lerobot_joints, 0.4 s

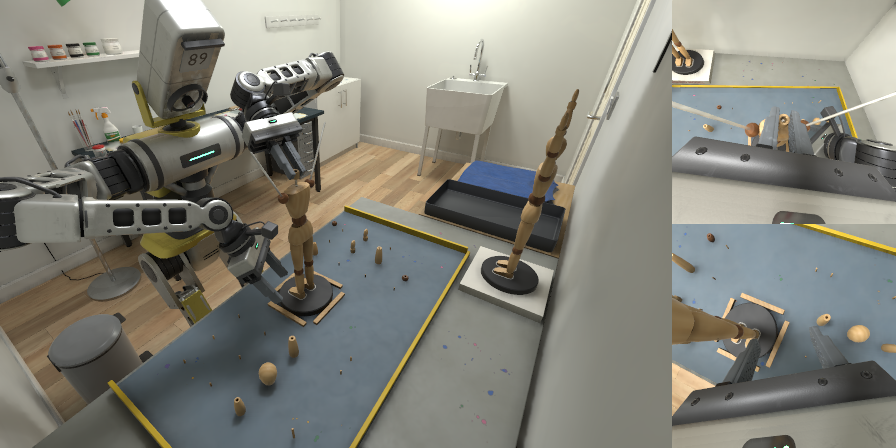R joints 114 44 -119 120 -104 49 47, 457 -105 143, 41 29 -87, 57 -82 0, 69. L joints 127 24 -91 117 -104 78 83, 440 -3 367, 75 -20 -63, -26 -97 0, 14. Torso joints 395. Base. Camera 867 -454 643, -49 68 -55, 82 58 -2
{"right_j1.pos": 113.6, "right_j2.pos": 44.0, "right_j3.pos": -118.6, "right_j4.pos": 120.2, "right_j5.pos": -103.7, "right_j6.pos": 48.9, "right_j7.pos": 47.1, "right_grip.pos": 63, "left_j1.pos": 126.7, "left_j2.pos": 24.5, "left_j3.pos": -90.8, "left_j4.pos": 116.7, "left_j5.pos": -104.4, "left_j6.pos": 78.3, "left_j7.pos": 82.8, "left_grip.pos": 13, "t1.pos": 394.9, "forward.pos": 0.0, "left.pos": 0.0, "turn_left.pos": 0.0}

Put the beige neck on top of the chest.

{"right_j1.pos": 113.6, "right_j2.pos": 44.0, "right_j3.pos": -118.6, "right_j4.pos": 120.2, "right_j5.pos": -103.7, "right_j6.pos": 48.9, "right_j7.pos": 47.1, "right_grip.pos": 63, "left_j1.pos": 125.2, "left_j2.pos": 24.4, "left_j3.pos": -92.0, "left_j4.pos": 118.4, "left_j5.pos": -106.8, "left_j6.pos": 77.9, "left_j7.pos": 84.9, "left_grip.pos": 11, "t1.pos": 394.9, "forward.pos": 0.2, "left.pos": 0.0, "turn_left.pos": 0.0}
